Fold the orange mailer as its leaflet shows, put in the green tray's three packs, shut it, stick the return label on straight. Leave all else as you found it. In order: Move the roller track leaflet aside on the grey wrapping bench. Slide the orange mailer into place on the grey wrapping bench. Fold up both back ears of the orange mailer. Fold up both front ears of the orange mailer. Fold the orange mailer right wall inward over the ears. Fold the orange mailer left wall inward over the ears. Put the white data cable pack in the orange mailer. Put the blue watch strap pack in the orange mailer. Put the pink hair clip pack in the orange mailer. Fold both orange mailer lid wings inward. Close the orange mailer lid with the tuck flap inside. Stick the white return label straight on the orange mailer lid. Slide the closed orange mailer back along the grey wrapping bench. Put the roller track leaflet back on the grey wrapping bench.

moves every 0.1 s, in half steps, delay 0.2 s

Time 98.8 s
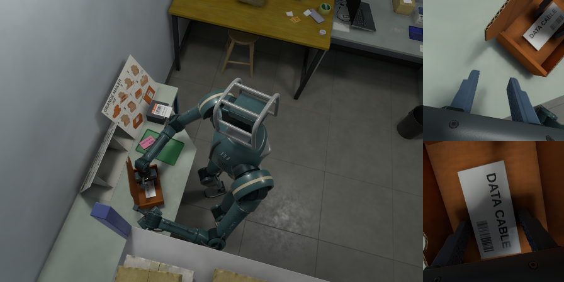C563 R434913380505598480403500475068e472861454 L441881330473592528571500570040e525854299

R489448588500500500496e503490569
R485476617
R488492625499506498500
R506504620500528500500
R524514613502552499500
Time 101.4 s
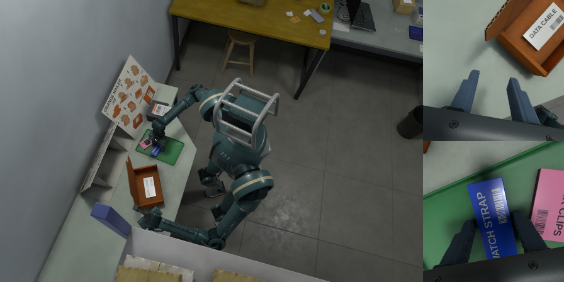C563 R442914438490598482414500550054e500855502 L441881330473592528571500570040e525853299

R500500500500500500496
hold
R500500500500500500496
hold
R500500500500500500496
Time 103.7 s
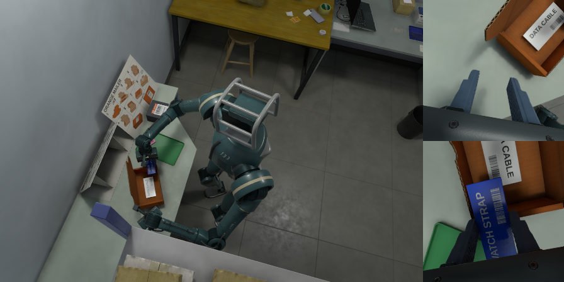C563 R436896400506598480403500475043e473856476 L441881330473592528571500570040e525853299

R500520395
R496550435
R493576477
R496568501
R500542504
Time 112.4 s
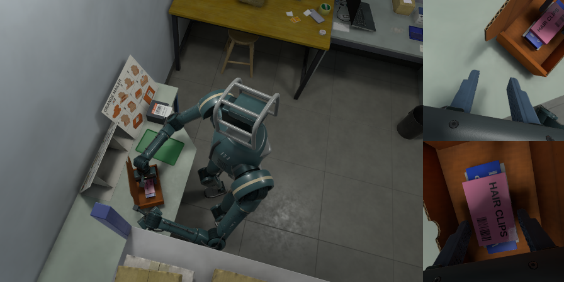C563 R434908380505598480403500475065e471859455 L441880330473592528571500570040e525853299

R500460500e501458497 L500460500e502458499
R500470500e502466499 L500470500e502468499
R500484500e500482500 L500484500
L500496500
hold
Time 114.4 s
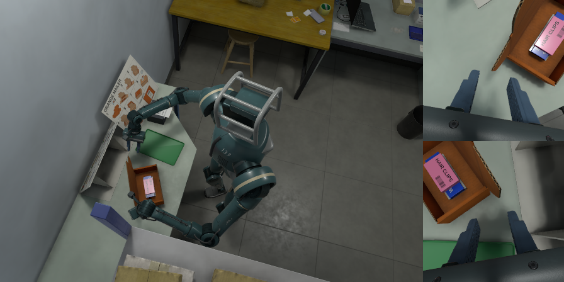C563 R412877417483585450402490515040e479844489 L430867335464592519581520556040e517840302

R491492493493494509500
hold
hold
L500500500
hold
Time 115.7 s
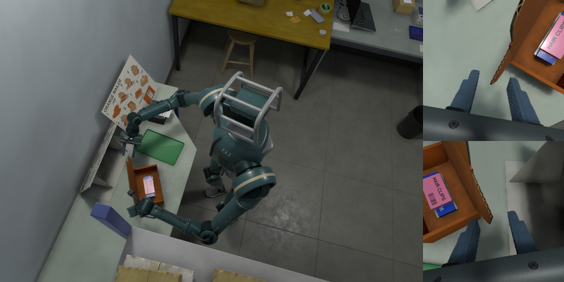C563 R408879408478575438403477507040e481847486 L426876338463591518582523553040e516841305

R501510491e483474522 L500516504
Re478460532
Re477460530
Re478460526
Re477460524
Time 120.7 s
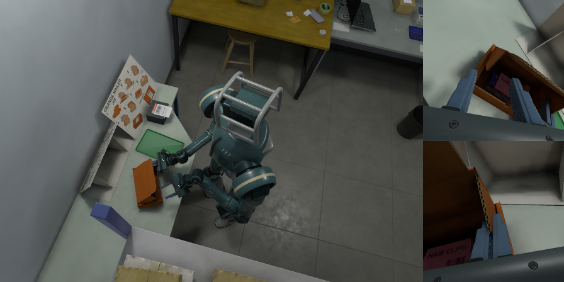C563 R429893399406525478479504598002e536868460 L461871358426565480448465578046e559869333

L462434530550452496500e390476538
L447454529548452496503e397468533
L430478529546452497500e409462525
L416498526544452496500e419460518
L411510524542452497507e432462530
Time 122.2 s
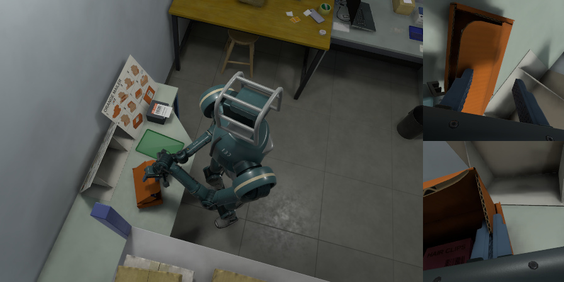C563 R428893400405524479479503598002e537868460 L442870373460591489412459477056e520857346

L476548494505500479500
L479548495505500479482e471480498
L485534495503500486500e479484491
L494520496
hold
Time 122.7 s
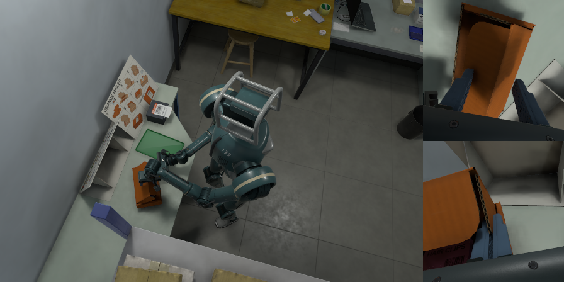C563 R428893400405524479479503598002e537868460 L437882372480598495405480476047e513852348

hold
hold
R500500500500500500500
hold
hold
hold
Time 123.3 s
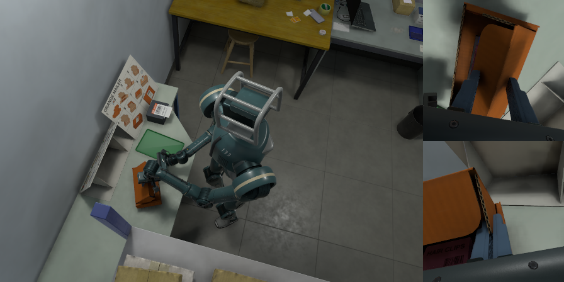C563 R428893400405524480480502598002e537868459 L437883372480598495405480476038e513852347

R499500498499500498510
hold
L497506499500500500500
L497504499500500500497
L497504499500500500509
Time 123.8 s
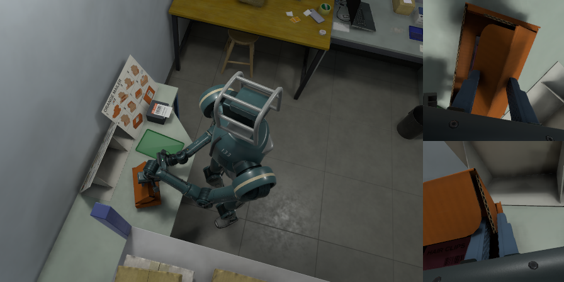C563 R428893400405524480480502598012e537868459 L437883372480598495405480476039e513852347

R500500500499498496500e483500524 L499504498500500500490
Re466500541
Re460498541 L500504500500500500503
Re459496537
R507498502e468494534
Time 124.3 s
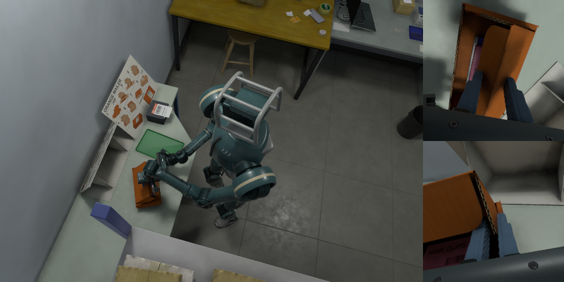C563 R428893400406526479479503598012e533868464 L437883372480598495405479476030e513852347

R533494507500502500500e506492528
R556488513500504500500e540492521
R566486515500504500500e551488521
R559482520500504500514e536484531 L502506499498500505500
R545478534502502499500e524480544 L507516502496500517500
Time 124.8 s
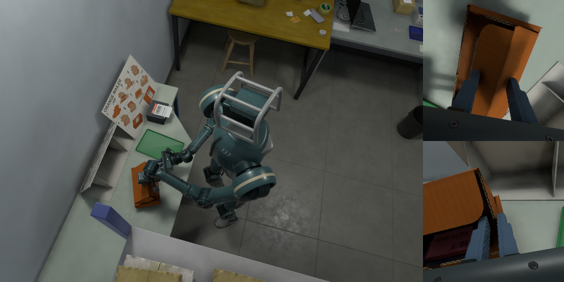C563 R439891402405526481481504598012e534866473 L437883372480598495405480476038e513852347

R531476546504498499500 L514526503494500528500
R524474551503496497500 L516530502494500534500
R525474553503498497500 L516530502494500534500
R525474553504498499500 L514530503494502534500
R525474553504498499500 L512530504492502535500
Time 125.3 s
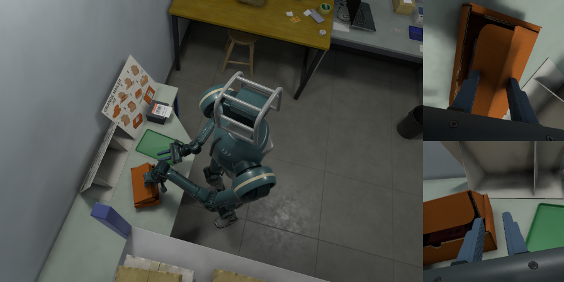C563 R447885413406529481481502598026e539860485 L440888372460591490412459477038e523859345

R524474551501498497500 L510532503492500535500
R521476543501498497500 L508528503494500530500e543514479
R511486524 L505516502498502516500e522506485
R503498507
L500502500500500500500
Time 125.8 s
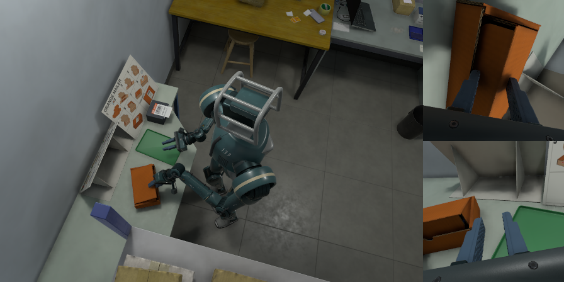C563 R454878426407531479478501598026e543849500 L443895373435575485428434481038e538866340

hold
hold
R515508539529504497500e499482520 L501500497502502482500
R529514581560506494500 L501498497503502464500
R535516596570508492500 L502494499506502455500
R536516598570508492500 L503494501509502451500
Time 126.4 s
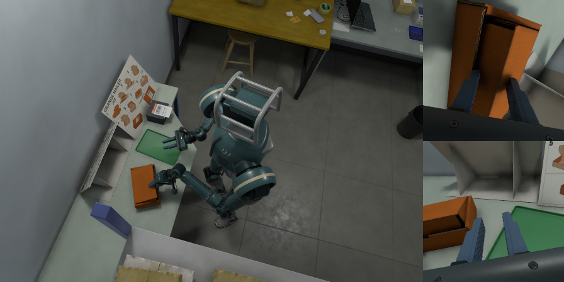C563 R455879429407533483480492598026e543846502 L443895373439578486425437481039e538866340

R537516595570508492500 L504496500509500456500
R535516596571510494500e513474516 L504498500507500463508
R536516598571510494500 L507502502505500479500
R536516598570510492500 L509508501502500493511
R535516596570510492500 L511516502
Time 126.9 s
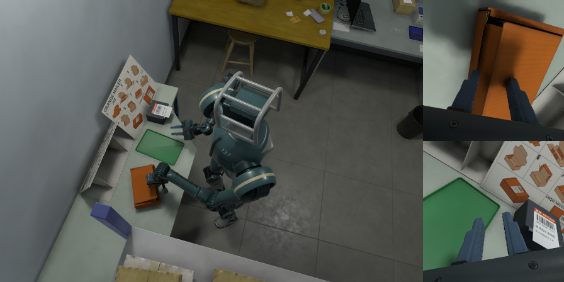C563 R464884455409539515484435574026e547836510 L444894373474596494406473479043e524859346

R534518594571510494500 L511526502500500500506e512506491
R523522594566510494500 L511540502499500503500e513508484
R504526588558508495500 L509548501e512506476
R471532563537506496500 L507534502e505504481
R445534536
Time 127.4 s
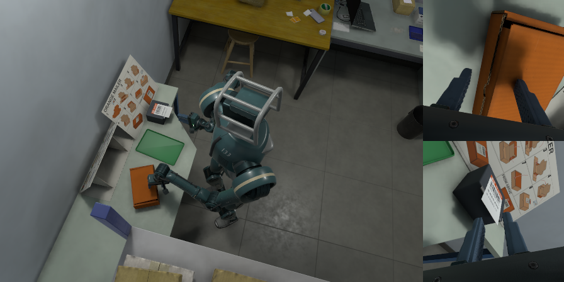C563 R472889482413524544484403521026e550833511 L447899374476597494405475479060e525860345

R457522517 L500506500500500500500
R484508504499500498500
R499500498 L502506499
hold
hold
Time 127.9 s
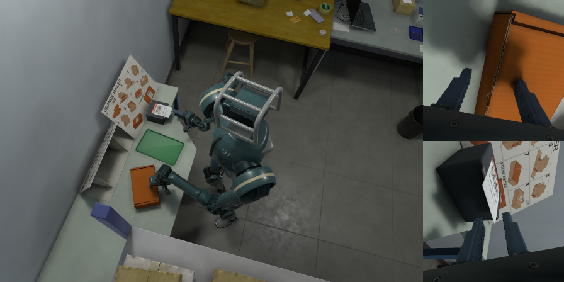C563 R464895491415517549483402504026e545837510 L447903374474596494406473479060e526861342

hold
R482504505 L501464497
R465506509 L499426496499504498476
R458504512 L484424493491526504500
R461504511 L476452488479552508500e469478465
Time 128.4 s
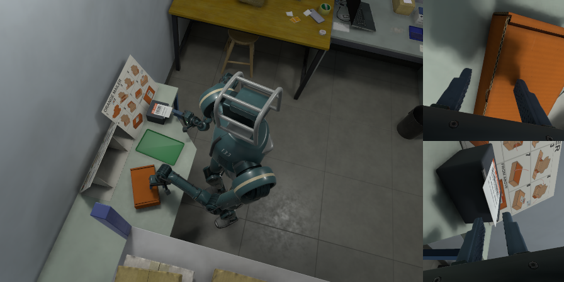C563 R462896492415517549483402505026e544837510 L447898374475597494406474479060e526861342

R476504505 L471476486472566511500e472478451
R492502501500500500474 L469488486470570512500
L471494486470572512500
L471494486473572513500
R500500500 L469494486473572513500
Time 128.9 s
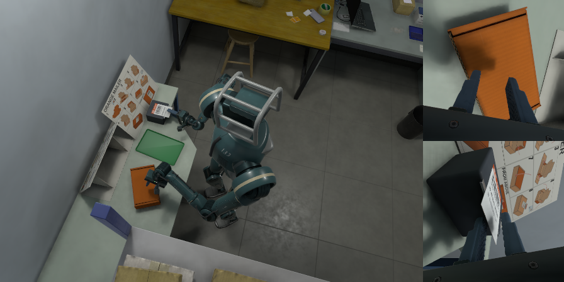C563 R455897493415517549483402504017e540839510 L440888370462592490412468535036e519856333

L469494486470572512500e487472445
L469494486470572512500e487468445
L470494484470572512500e490468446
L471494486472572511500e491468450
L469494486472572511500e488464453
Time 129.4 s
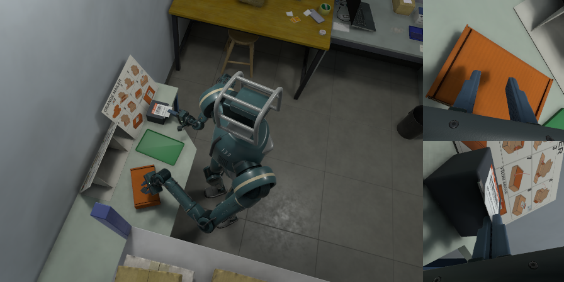C563 R455896494415516549484401504000e540839510 L431886366446584499466480592036e516848316

L468494484470572512500
L473496485473568513500
L484496491484542508500
hold
L499500503
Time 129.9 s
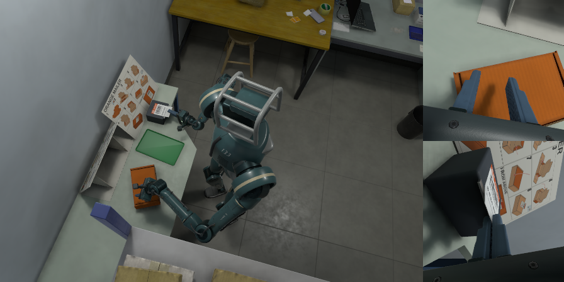C563 R455896493415516549484401504000e540839510 L424885362441580513523501597036e513840307

hold
Re493496505
Re480494510
Re470490516
R499502498e466490517
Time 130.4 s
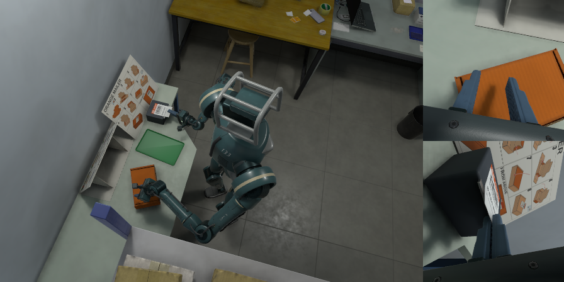C563 R455896494415516549484401504000e539839511 L424885362441580514525502597036e513839306

R496488500e475482518
R492466501e485474521
R488444502
R490436502
R526442490
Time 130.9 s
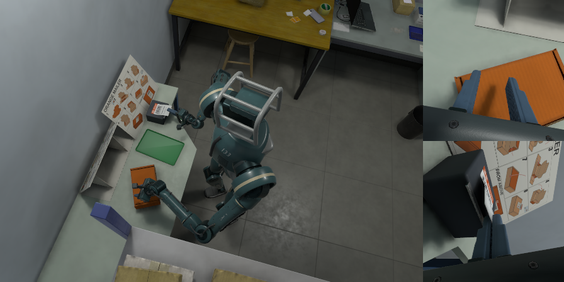C563 R454891494415517549483402505000e533835515 L424885362441580514525502597036e513839306

R568458471500498500500
R562476438501494502500
R525492404501490502500
R490502384500486500500
R470506377500484500500e493580443
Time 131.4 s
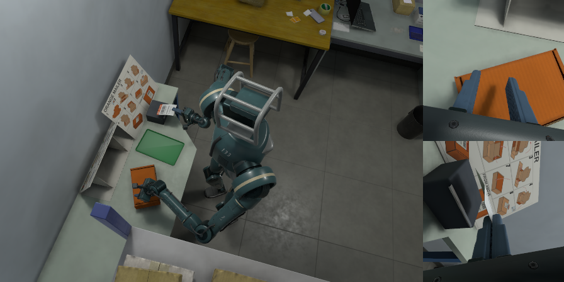C563 R464880485413517547483402504000e537829518 L424885362441580514525502597036e513839306

R463508377500484500500e484580436
R463508375500484500500e481576428
R463508375500482500500e474570427
R462508373499482498500e449562430
R462508373499482498500e435554431
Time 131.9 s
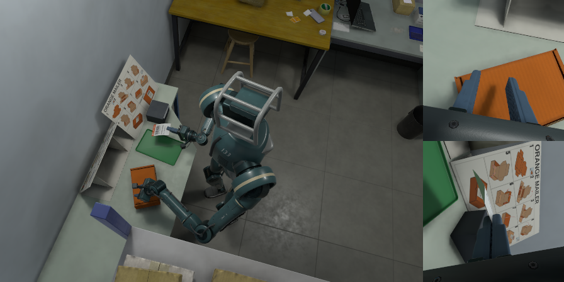C563 R455881448407516533483401501000e535853497 L424885362441580514525502597036e513839306

R461508376500482500500e447548424
R463508375500484500500e461542416
R463506375499484498500
R463506375499482498500
R463508375499482498500
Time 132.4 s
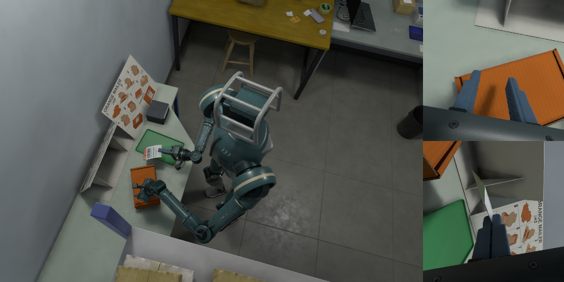C563 R446882414403517519483401498000e522866475 L424885362441580514525502597036e513839306

R463510377499484498500
R467512380497484499500
R478530416498488501500e467500442
R496552461500494500500e475498473
R507556491
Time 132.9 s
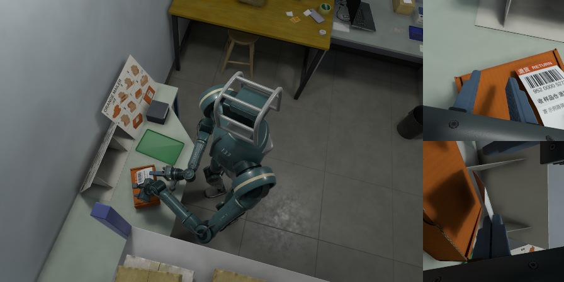C563 R437884385402517506483401497000e515869455 L424885362441580514525502597036e513839306

R511544500
R510526503
hold
hold
hold
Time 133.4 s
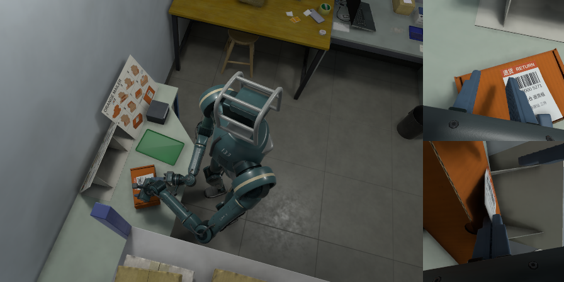C563 R439895382402517505483401496000e512869451 L424885362441580514525502597036e513839306

R499502503 L496516529499514498500
L493530560499528498500
R498502505 L492536574498534501500
R498502505 L492534567498532501500
L494532545500520500500
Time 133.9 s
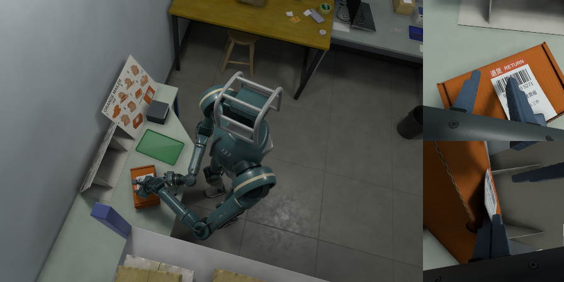C563 R439896383402517505483402496000e512869451 L423890373445580523541503591036e510839311

L493530522500506500500
L496530512
R500500500500498500510 L497528510
R501498502500498500508 L500518506
R506494500
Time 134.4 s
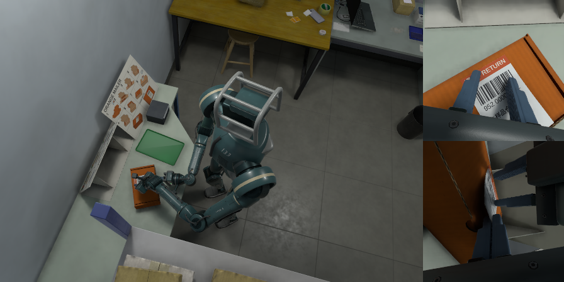C563 R439896383402517505483402496001e512869451 L421898380447580527549503587036e508841318

R527496503e496500512 L500510500
R542492514e489498526 L499508498
R536488544e494494552 L499496498
R520486574499500498518e502490578 L497484497499496498508
R505478586498496494500 L490478497500474500500e495498508
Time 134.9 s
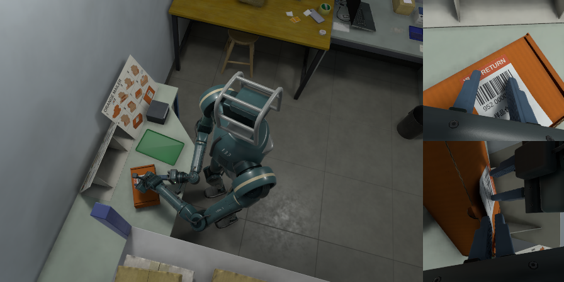C563 R445894386402517504483402496006e511869455 L421898380447580528549503587036e508841319

R496472583496492489500 L488486496501450502500e496510529
R487466578494488483500 L486494497503440501500
R481464574491488478500 L483500496503442501500
R481462572491486478500 L490516495501460502500
R481462572491484478500 L497532497501482502500
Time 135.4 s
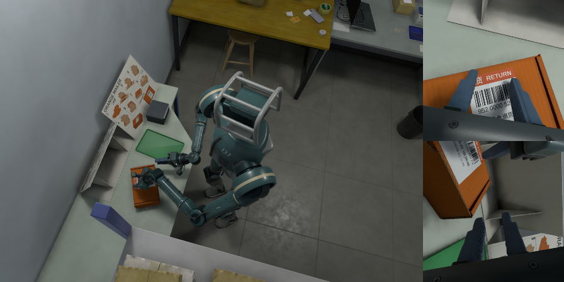C563 R444886410405530495470405499024e509860487 L418895379440580505510501599044e506843327

R478460571491484478500e462406602 L499526498
R480462566491486478500e460396591 L500508500
R487478539495492487500e475430552 L504492500
R495494515 L511478502
L538476509
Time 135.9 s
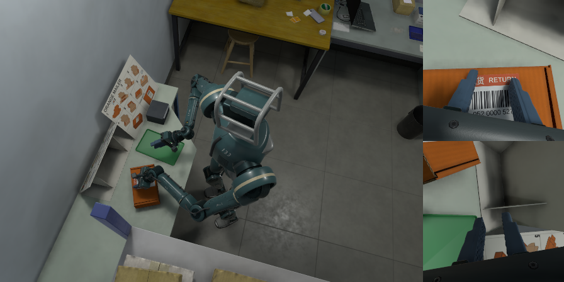C563 R439877427414546481453412500024e502840508 L417898379439579500502501600044e507845330

L565490513
L575504516e531522475
L568512515
L542524509
L514532503
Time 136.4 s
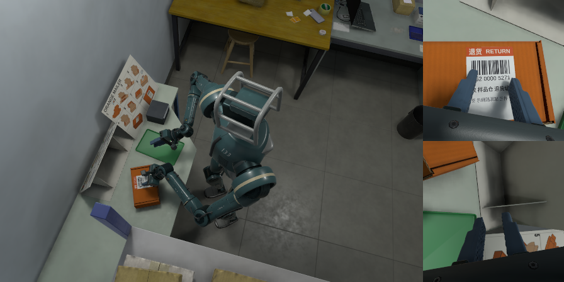C563 R439877427414547480452412500024e501837510 L431895382439579500502501600044e512848325

L500524500
L500508500
L504494499
L504478499499498496540
L492474497501490491540
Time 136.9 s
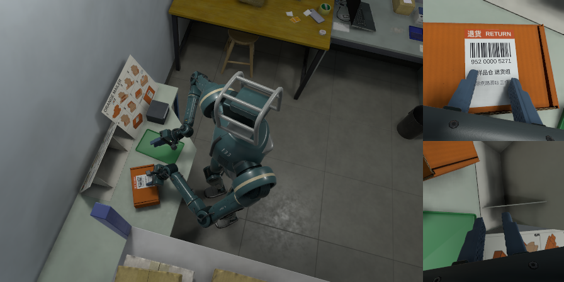C563 R439877427414547481452412500024e501837510 L435899383439579500502501600044e515851325

L483484496502484484540
L478490493502480482540
L477492492502478482500
L479492491502478482500
L480492493502480484500
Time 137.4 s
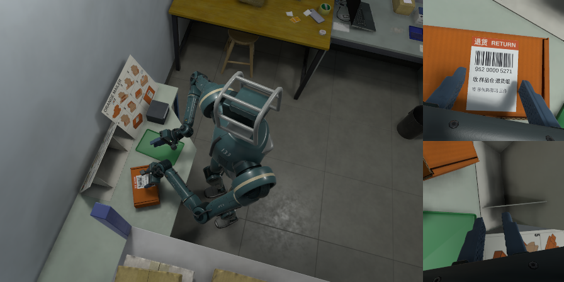C563 R439877427414547481452412500024e501837510 L432894382449586494490500599079e511848329

L488496496500488489500
L497498499500496496500
L500500500
L500500500
R497498497499500498500 L500504500
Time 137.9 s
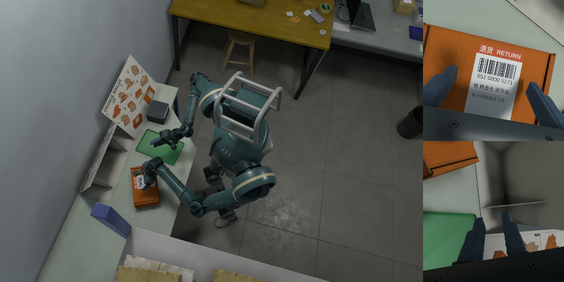C563 R439877427414547481452412500024e501837510 L428893380459591490478501598096e506845335

R477488490495500493500 L501518502
R456476481493500488500 L501534504500502500500e503504503
R446472476492500484500 L501534504e501504504
R445472474492500484500 L499526498e503504501
R446470476492500484500 L497514486
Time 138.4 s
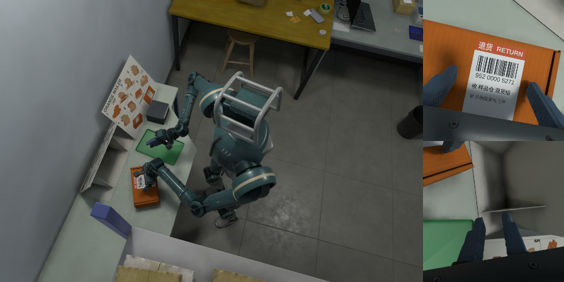C563 R433874424417552479447415503024e497837509 L429898381459591491479501598096e506845336

R446470476492502484500 L494510468500496500500
R444472477492502484500 L487510445497492499500
R446474476492500484500 L481510428497492499500
R446472476492500486500 L480510420499490498500
R446472476491500487500 L482510419499490498500
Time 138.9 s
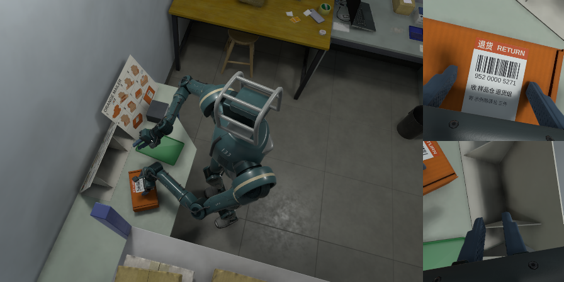C563 R416865417426563475434426510024e484837501 L426899372458590490476500597097e507845331

R446472476490500485500 L482508419497490499500
R446472476492500484500 L481508417497490499500
R445472474492500484500 L481508417499488496500
R445472474492500484500 L482508419499488496500e496484474
R446472476492500486500 L482508419497490499500
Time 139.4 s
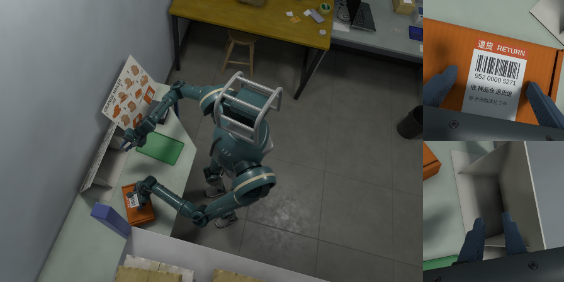C563 R403858411435570471425436515024e475836493 L421899353459590487468499595097e508844324

R444472477492502486500 L481508417497490499500
R446472476492502484500 L483508417497490499500
R450474476491500487500 L484508425497490499500
R468484484495500491500 L491508450
R489494494 L498508479
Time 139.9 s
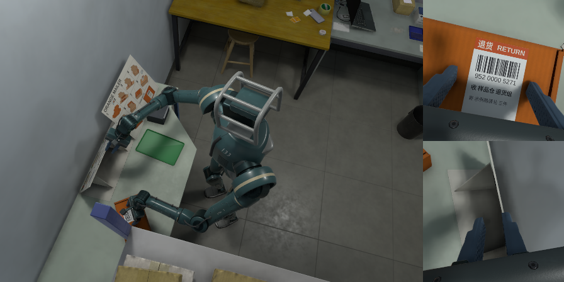C563 R388850404445576466416449520024e463833480 L416899333460590483460499591097e508841318

R498500501 L502508493
hold
hold
hold
hold
R497502499
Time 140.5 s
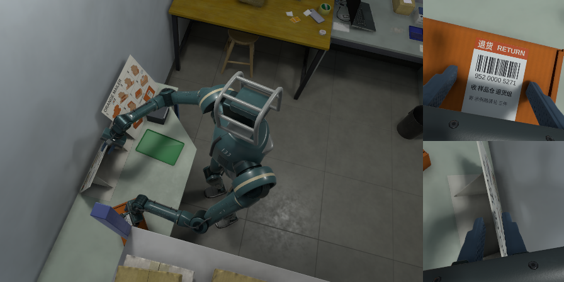C563 R385849403447577465415451521024e461831476 L415899329461590482458500591096e507840316

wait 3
Re497488510
R497500499e492468523
Re487454528
Re487450528
R500500500e488450524
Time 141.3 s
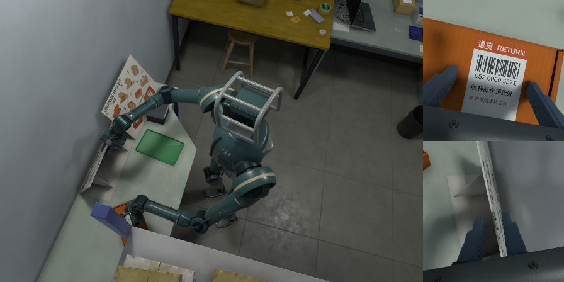C563 R385849403447577465415451521024e460828478 L415899329461590482458500591096e507840316

Re488450518
R499500498e491454516
R497500499e490450513
Re492452512
Re492454507
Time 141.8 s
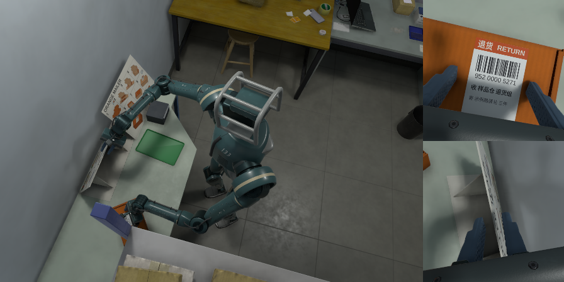C563 R385849403447577465415451521024e456812485 L415899329461590482458500591096e507840316

R499500498500500500500e493454505
Re495456504
Re494454500
Re496454500
Re494454496
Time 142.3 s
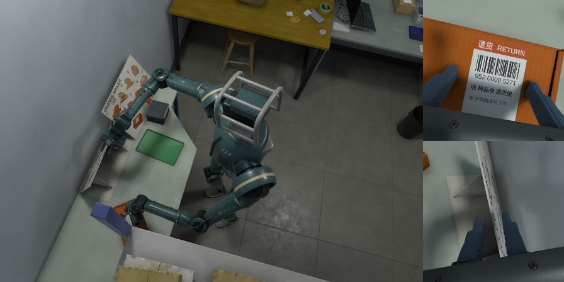C563 R385849403447577465415451521024e454802486 L415899329461590482458500591096e507839317

hold
hold
hold
hold
R490518502 L508470499
R480534503501500502500 L520436501499502496500
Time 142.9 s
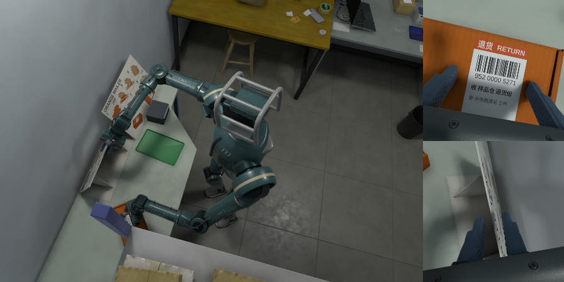C563 R385849403447577465415451521024e453794485 L415899329461590482458500591096e507840316

R476542505 L548440503501506497500
R477542507e495512487 L582470501500508496500e553512437
R479542506 L600486498502510495500
R478536504 L603488499502510495500
R486524503 L601490502502510495500
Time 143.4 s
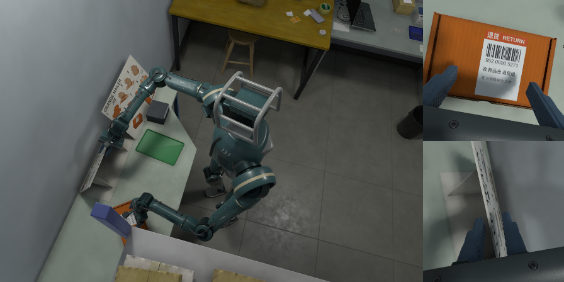C563 R380859404446577465416450520024e452798482 L428888329462591484462501593096e518841303

R496508501498500501500 L592490501502508495500
L560494500500506496500
L522498500
hold
R500500500500500500476
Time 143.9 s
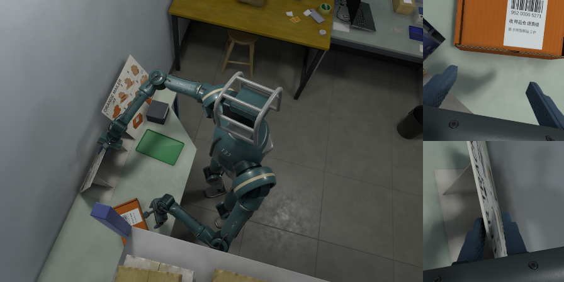C563 R378863405446577465416450521024e451799481 L449886330464592488469500595096e530843295

hold
R500500500 L502500499
hold
hold
R500500500
